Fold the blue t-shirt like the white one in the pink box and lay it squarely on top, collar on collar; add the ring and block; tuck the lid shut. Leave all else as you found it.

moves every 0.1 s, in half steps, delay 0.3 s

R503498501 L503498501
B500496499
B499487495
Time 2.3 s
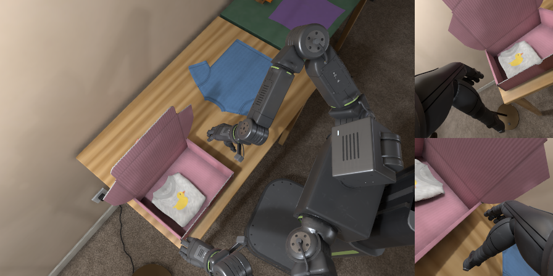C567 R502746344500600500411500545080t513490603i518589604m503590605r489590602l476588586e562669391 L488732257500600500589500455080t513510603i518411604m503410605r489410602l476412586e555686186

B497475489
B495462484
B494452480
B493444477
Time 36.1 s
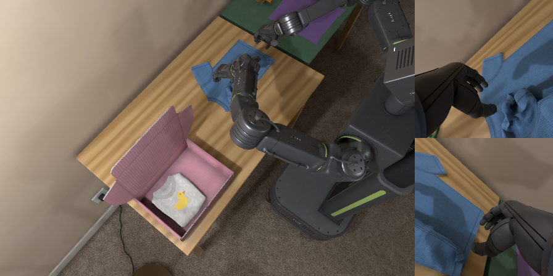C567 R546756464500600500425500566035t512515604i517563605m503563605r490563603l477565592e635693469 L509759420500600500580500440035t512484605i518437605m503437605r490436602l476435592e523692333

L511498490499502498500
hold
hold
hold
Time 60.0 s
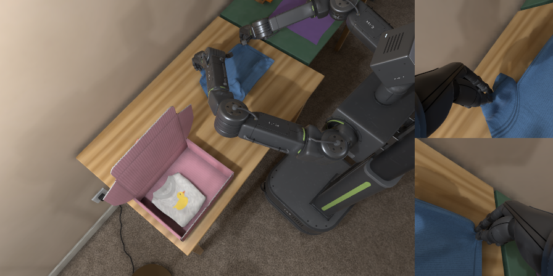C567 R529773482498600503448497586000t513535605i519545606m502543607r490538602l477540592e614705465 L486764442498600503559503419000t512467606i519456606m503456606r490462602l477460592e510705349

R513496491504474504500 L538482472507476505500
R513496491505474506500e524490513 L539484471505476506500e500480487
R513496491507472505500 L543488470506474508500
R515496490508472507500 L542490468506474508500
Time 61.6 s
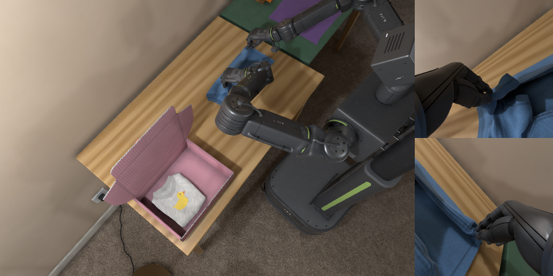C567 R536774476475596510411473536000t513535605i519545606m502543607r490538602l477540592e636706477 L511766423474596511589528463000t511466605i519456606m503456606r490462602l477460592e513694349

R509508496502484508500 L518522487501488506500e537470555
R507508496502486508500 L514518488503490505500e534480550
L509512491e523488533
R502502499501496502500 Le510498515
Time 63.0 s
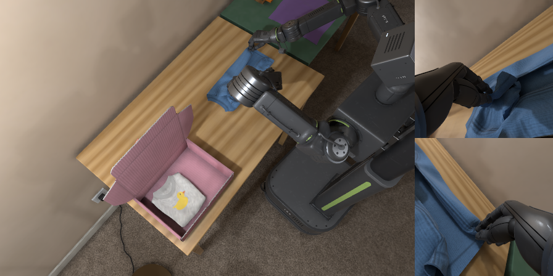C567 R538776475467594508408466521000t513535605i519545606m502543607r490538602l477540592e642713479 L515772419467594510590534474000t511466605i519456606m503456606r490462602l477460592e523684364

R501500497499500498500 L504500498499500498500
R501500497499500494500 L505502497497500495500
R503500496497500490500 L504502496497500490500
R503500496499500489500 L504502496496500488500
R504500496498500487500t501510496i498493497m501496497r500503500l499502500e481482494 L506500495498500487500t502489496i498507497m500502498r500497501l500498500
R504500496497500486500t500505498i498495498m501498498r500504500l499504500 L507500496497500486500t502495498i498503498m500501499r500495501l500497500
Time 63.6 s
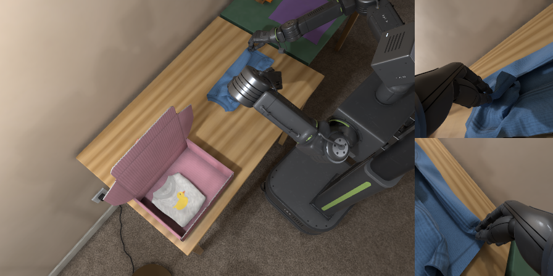C567 R538776475470595507407469522000t513535605i519545606m502543607r490538602l477540592e641711478 L516772419470595508591531473000t511466605i519456606m503456606r490462602l477460592e523684363

R504500496496500484500t500495499i499503499m501506499r500508500l500508500e480478492 L508500494495500485500t502505499i499495499m500494500r500491500l500491500
R504498496496500484500t500499499i499498499m501501498r500504500l500504500 L508500494495500485500t502501499i499500499m501499500r500495500l500495500
R505498497496500484500t500494499i500504499m501506498r500507500l500507500 L508500494494500483500t502506500i499494500m501494500r500493500l500491500
R507496496496500482500t500497500i500502500m500502500r500504500l500504500e479472488 L509498496496500482500t500503500i500497500m500498500l500495500
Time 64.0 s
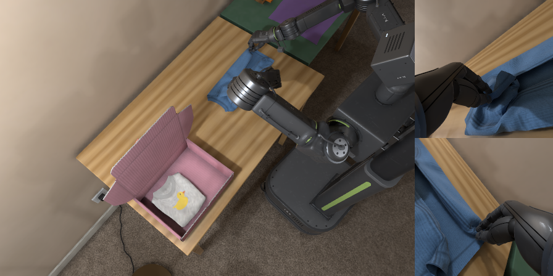C567 R539776474479598505405479522000t512534605i518546606m503545606r490544602l477545592e638707477 L517773418479598506594521473002t512468604i518453605m503453605r490455602l477454592e521684360

R507498496497500481500t500493500i500509499m500507500r500508500l500506500e479478488 L507496496496500482500t500508500i500492500m500493500r500492500l499491500
R509498496497500481500t500497500i500504500m500503501r500504500l500504500e481482489 L507496496496500482500t500502500i500498500m500498500r500497500l500497500
R509498496497500481500t500492500i500507500m500508500r500508500l500506500e482488491 L509498496495500480500t500506500i500494500m500494500r500493500l500493500
R509498496495500480500t500497500i500502500m500503500r500503500e486496494 L512498496495500480500t500502500i500498500m500498500r500497500l501498500
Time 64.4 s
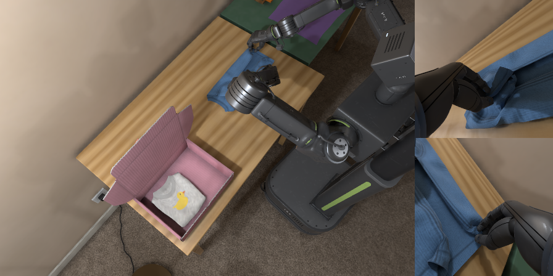C567 R540776474489599503403488523007t512529604i518550605m504549605r490549602l477550592e635702475 L519773417489599503595512472010t513472604i518449605m503449605r490449602l477447592e520683357

R509498496496500482500t500492500i500506500m500507500r500507500l500508500e486496494 L512496496495500480500t500507500i500493500m500493500r500493500l500493500
R511498495496500482500i500506500m500506500r500506500l500507500 L513496496496500482500t500506500m500494500r500495500
R515498495496500484500 L515498495496500487500
R517498494496500488500 L517498494497500490500r500498500
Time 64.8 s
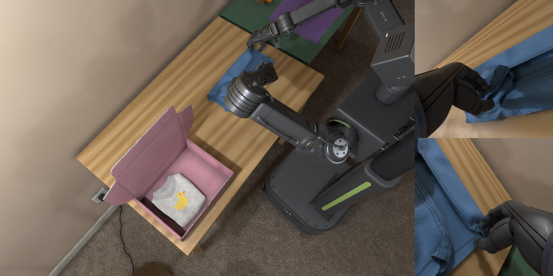C567 R542776473502600500403502523023t512522604i518557605m504557605r490558602l477559592e632700474 L521772417502600499596497472023t513478604i518442605m504443605r489442602l477440592e519683354

R519498493497500490500 L520498495498500492500e503496501
R521500494498500492500 L521498494498500492500
R521498494499500494500 L521500494
R522500496499500494500 L521500492497500495500
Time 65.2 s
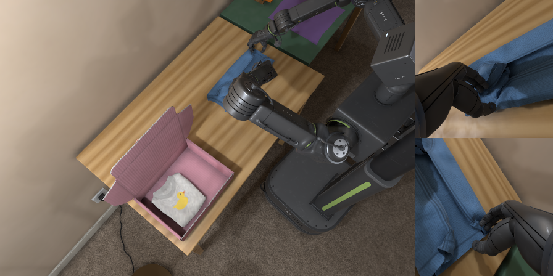C567 R545776473509600498403510523029t512519604i518561605m503561605r490561602l477562592e632699474 L524772416509600498596491472029t513482604i518440605m503439605r489439602l476438592e519683353

R520498495 L519500493
R517498494500500496500 L517500494498500496500
L512498496
R505498497499500498500
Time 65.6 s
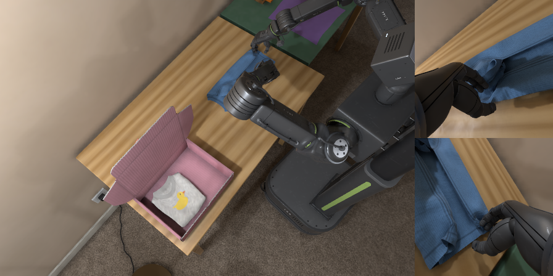C567 R549776472512599497403513523030t512519604i518561605m503561605r490561602l477562592e634698474 L527772415512599496595487472029t513482604i518440605m503439605r489439602l476438592e519682353

hold
hold
hold
hold
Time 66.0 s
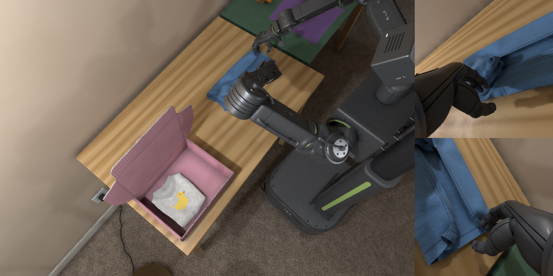C567 R550776472514599497404514523030t512519604i518561605m503561605r490561602l477562592e634698474 L529772414513599496595487472029t513482604i518440605m503439605r489439602l476438592e519682353

R504490498501502502500 L502490499501502502500
R504482498502502504500 L502478499501506502500
R506472499501504506500e519500506 L500466500503510505500
R506468499501504506500e524502508 L500462500503512505500
R508466498502506508500e523498506 L498462501504514507500
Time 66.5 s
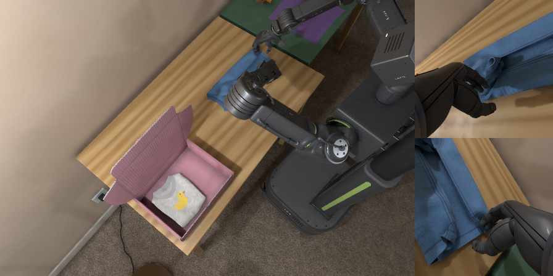C567 R550775472513599497404513523030t512519604i518561605m504561605r490561602l477562592e635697474 L529771414512599496595487471029t513482604i518440605m503439605r489439602l476438592e519681352

R510466497502506508500 L497464504504516507500
R513466494502504508500 L492466506504516507500
R515468490502500508500 L487468511504516507500e496498484
R521472485504496507500 L481474516504516507500e489512483
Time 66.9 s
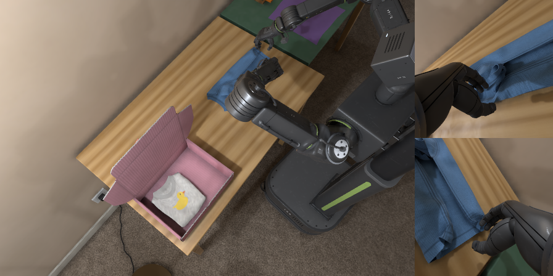C567 R551768471507600498404508527030t512519604i518561605m504561605r490561602l477562592e640696475 L528763415507600497592492462029t513482604i518440605m503439605r489439602l476438592e520678348

R525474483503494505500 L475478521504516507500e488514486
R528480479501494506500 L471482523503516505500e490514489
R528482479500496504500 L470484524503514505500e487518493
R528488479500496504500 L471488523503512505500e486524494
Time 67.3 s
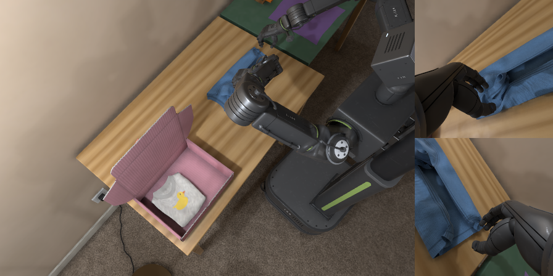C567 R555763469503600500403503525030t512519604i518561605m504561605r490561602l477562592e645693476 L524759418503600499588497452029t513482604i518440605m503439605r489439602l476438592e519679345

R524490481 L475492521502510504500e486526498
R516494487501498502500
L494498505
hold
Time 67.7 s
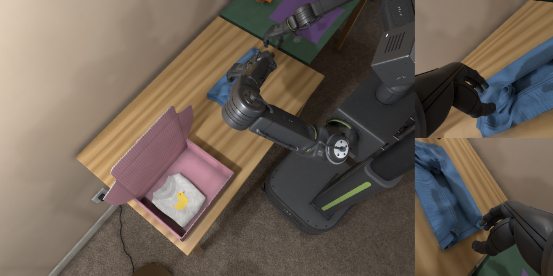C567 R559761466500600500403500523030t512519604i518561605m504561605r490561602l477562592e651692476 L519757422500600499584499446029t513482604i518440605m503439605r489439602l476438592e517682344

hold
L501498497501500502500
hold
hold
L501504506499494498500
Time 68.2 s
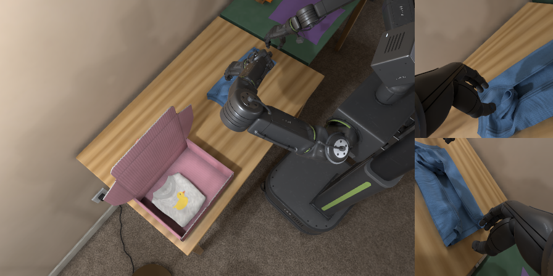C567 R559761466500600500403500523030t512519604i518561605m504561605r490561602l477562592e652692476 L518757423500600499584499446029t513482604i518440605m503439605r489439602l476438592e516683344

L499512516497488495500
L499520525496482491500
L500524527497478490500
L500530522496474488500
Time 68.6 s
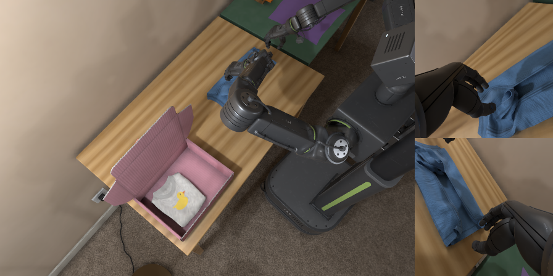C567 R559761466500600500403500523030t512519604i518561605m504561605r490561602l477562592e652692476 L518757424500600499585499447029t513482604i518440605m503439605r489439602l476438592e516683346

L500534518495474489500
L501536511496478491500
L501536506496486493500
L504534503499492494500e501518520
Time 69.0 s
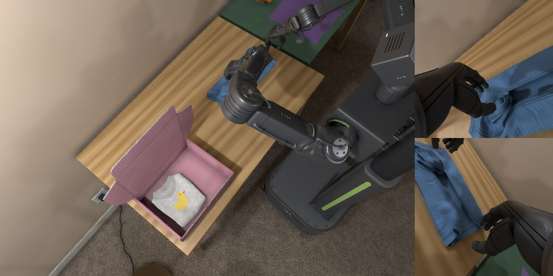C567 R559761466500600500403500523030t512519604i518561605m504561605r490561602l477562592e652692476 L518762428507600497591492460029t513482604i518440605m503439605r489439602l476438592e517687354

L503530501500496496500
L505520497
L509508496500498500500
L514502493
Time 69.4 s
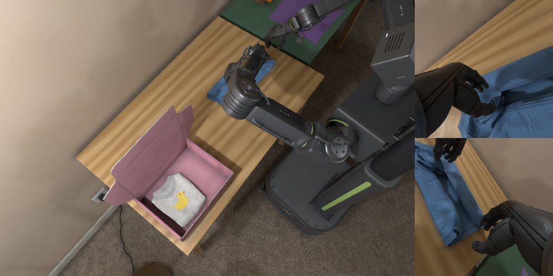C567 R559761466500600500403500523030t512519604i518561605m504561605r490561602l477562592e652692476 L519770430513599496594486469029t513482604i518440605m503439605r489439602l476438592e517690357

L518500491
L520502490
L521502492
L522502491
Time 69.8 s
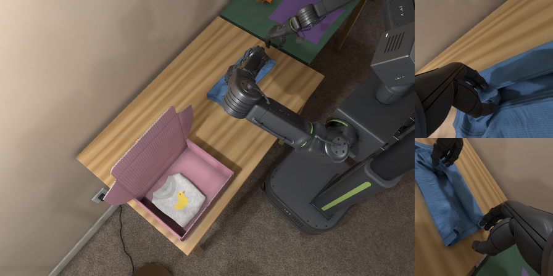C567 R559761466500600500403500523030t512519604i518561605m504561605r490561602l477562592e652692476 L521771429513599496594486469029t513482604i518440605m503439605r489439602l476438592e517690358

L524502490
L527504491
L527506491
L524506490
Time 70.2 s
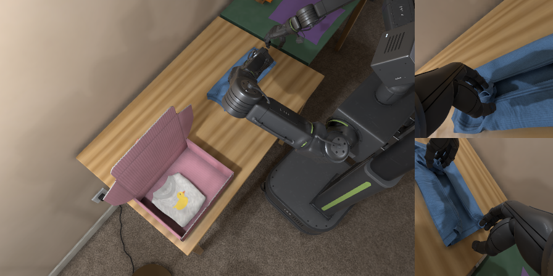C567 R559761466500600500403500523030t512519604i518561605m504561605r490561602l477562592e652692476 L524772428513599496594486469029t513482604i518440605m503439605r489439602l476438592e518690358

L520506490
L513508494
L507512496
L504514496e502504508
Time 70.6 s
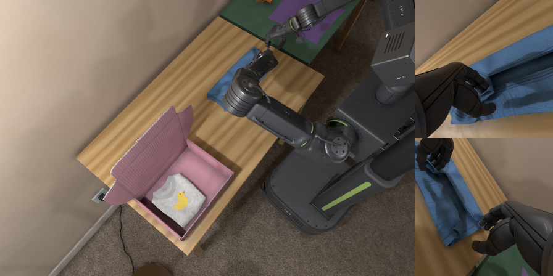C567 R559761466500600500403500523030t512519604i518561605m504561605r490561602l477562592e652692476 L528773426513599496594486469029t513482604i518440605m503439605r489439602l476438592e518690359

L503512496
L503500496
L502484499
L502470499501506502500
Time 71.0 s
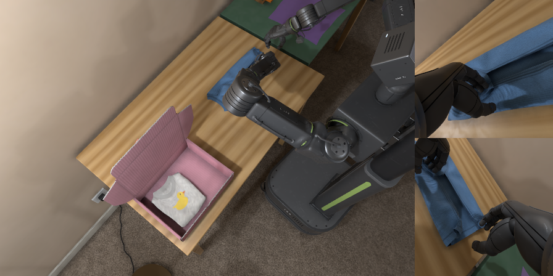C567 R559761466500600500403500523030t512519604i518561605m504561605r490561602l477562592e652692476 L529775426513599496594486469029t513482604i518440605m503439605r489439602l476438592e518691360

L502462499502510504500
L503456501503514505500
L502454504503516505500
L504454507503516505500
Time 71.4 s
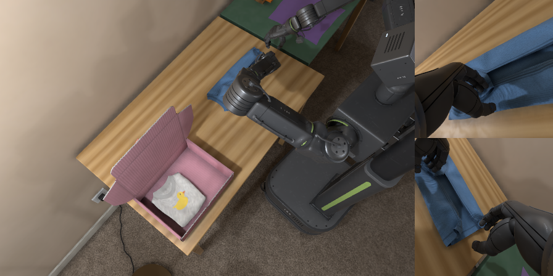C567 R559761466500600500403500523030t512519604i518561605m504561605r490561602l477562592e652692476 L530771426512599496593487466029t513482604i518440605m503439605r489439602l476438592e518689359

L504458507503514505500e509474491
L504464507503512505500e508478494
L503470505500510504500
L504480503501508502500
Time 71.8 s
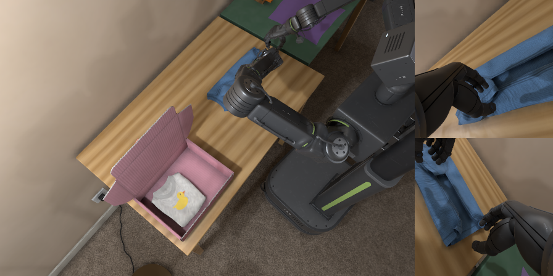C567 R559761466500600500403500523030t512519604i518561605m504561605r490561602l477562592e652692476 L530764427509600496591491459029t513482604i518440605m503439605r489439602l476438592e519685356

hold
hold
hold
hold
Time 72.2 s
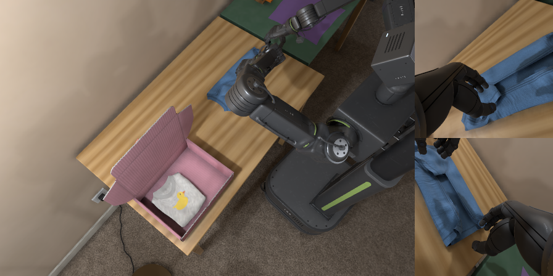C567 R560761466500600500403500523030t512519604i518561605m504561605r490561602l477562592e652692476 L530760428506600497588493453029t513482604i518440605m503439605r489439602l476438592e520682355

hold
L499500498
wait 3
R503498496500498500500t500498500i500501500m500502500r500502500l500502500 L498498505500506500500t500502500i500498500m500498500r500498500l500498500
R504500494 L496496513500514500500
R504500494501496502500m500501500r500501500 L495496521500520500500m500499500
R504500494501494502500 L494496523500524500500
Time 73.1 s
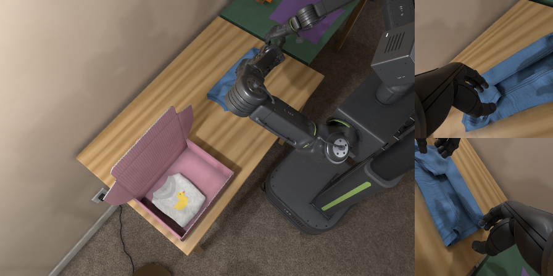C567 R560761466500600500403500522030t512518604i518561605m503561605r490562602l477563592e652692476 L530760428506600497587493452030t512482604i518439605m503439605r489439602l476437592e520682355

R505500493501494502500 L495496525500526500500
R504502491500494500500 L495496527501528502500
R504502491500494500500 L495496531501532502500
R504502491500492500500 L496496533502534499500
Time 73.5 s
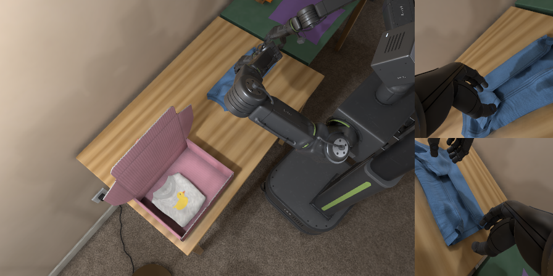C567 R560761465499600500402499519033t512517604i518562605m503562605r490563602l477564592e653692477 L529759433506600495580493440033t512483604i518438605m503438605r489437602l476436592e519684355

R504504491499492503500 L496496533502536499500e499510507
R504504491499492503500 L499498534502536499500
R504504491501492502500 L500496536501538502500
R504504491500490500500 L503498537500540500500
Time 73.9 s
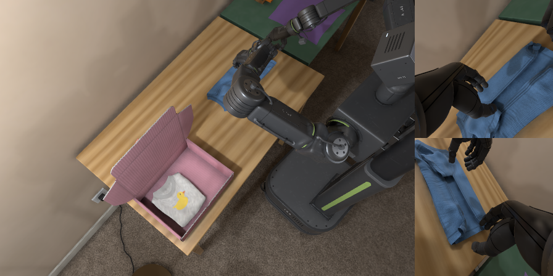C567 R561762463499600500401499515033t512517604i518562605m503562605r490563602l477564592e653693477 L528759439505600494566493425033t512483604i518438605m503438605r489437602l476436592e518686356

R502506490500490500500 L503500537500542500500
R502506490501490502500 L505502538502542499500
R502506490501490502500 L506502539503542501500
R503506492501490502500 L507502541502544499500e501526524
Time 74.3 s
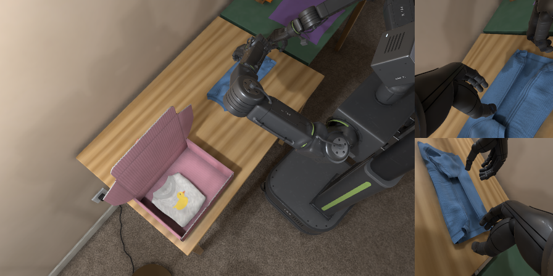C567 R561763462498600500400498509033t512517604i518562605m503562605r490563602l477564592e654694477 L528759447503600493542492410033t512483604i518438605m503438605r489437602l476436592e518689358

R503508492498490501500 L509504540502544499500
R501508493498490501500 L511506539502544499500
R500508491501490502500 L512508537501544502500
R498508492501492502500 L512508537501544502500
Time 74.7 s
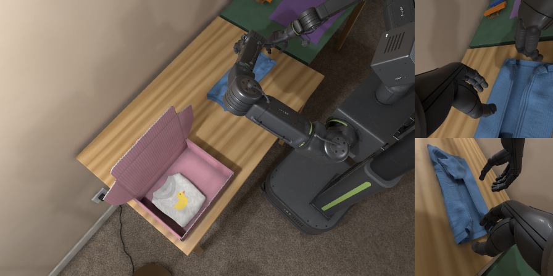C567 R561764461497600500400497503033t512517604i518562605m503562605r490563602l477564592e654695477 L529759453502600493519493402033t512483604i518438605m503438605r489437602l476436592e518693362

R499508494501492502500 L515510535500544500500
R497508495501492502500 L517510534502542499500
R497508495 L521512532502540499500
R498508492500494500500 L520512530502538499500
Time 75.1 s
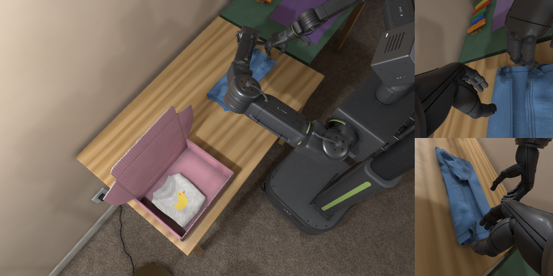C567 R561766460497600500400497497033t512517604i518562605m503562605r490563602l477564592e654696478 L531761460499600493492492401033t512483604i518438605m503438605r489437602l476436592e519701368

R498510492498494501500 L521514528500538500500
R499510494498494501500 L520518526501536502500
R497510495501494502500 L519520524501534502500
R497508495 L519520524503530501500
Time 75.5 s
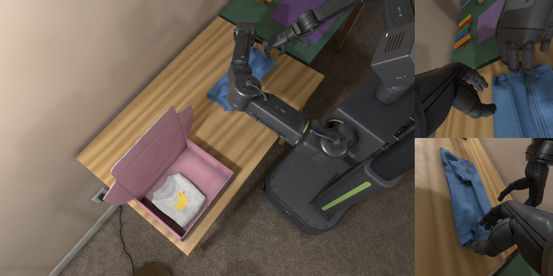C567 R560768459496600500400496493033t512517604i518562605m503562605r490563602l477564592e653697478 L534763466498600493468493406033t512483604i518438605m503438605r489437602l476436592e522709374

R497508495501496502500 L518520522502528499500
R499508494498496501500 L517520521500526500500
R499508494 L515520517500524500500
R498506496500498500500 L514516515501520502500
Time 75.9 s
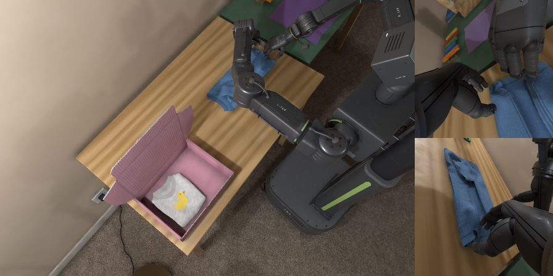C567 R560770459495600500401495490033t512517604i518562605m503562605r490563602l477564592e652698478 L538767471497600494450493414033t512483604i518438605m503438605r489437602l476436592e527715381

L511510508500512500500
L505502502500506500500
hold
hold
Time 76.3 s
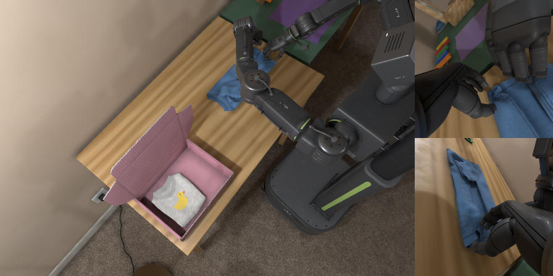C567 R559771458495600499401495489033t512517604i518562605m503562605r490563602l477564592e651699478 L540770475496600494439493421033t512483604i518438605m503438605r489437602l476436592e532719387

hold
hold
hold
L500498496
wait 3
R500504496 L500502496
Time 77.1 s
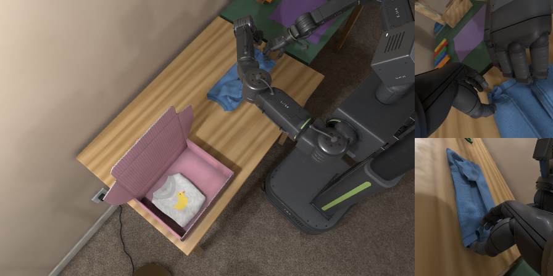C567 R559771458495600499401495489033t512517604i518562605m503562605r490563602l477564592e651699478 L540770475496600494438493422033t512483604i518438605m503438605r489437602l476436592e532719387

R500508496 L500508496
R500514496 L500514496e504504503
R501516497 L503516496
R501518497 L503518496
R501518497 L503520496
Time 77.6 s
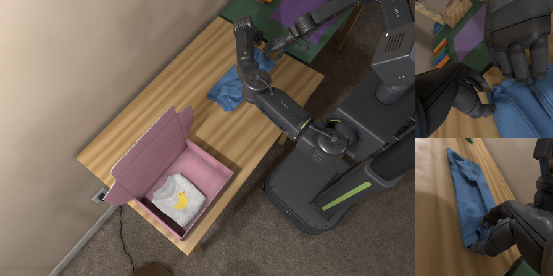C567 R559772458495600499401495489033t512517604i518562605m503562605r490563602l477564592e651700478 L540771474496600494438493422033t512483604i518438605m503438605r489437602l476436592e532720387

R501518497 L500520496
R501518497 L500518496
R500516496 L502516495
R500512496 L503512496
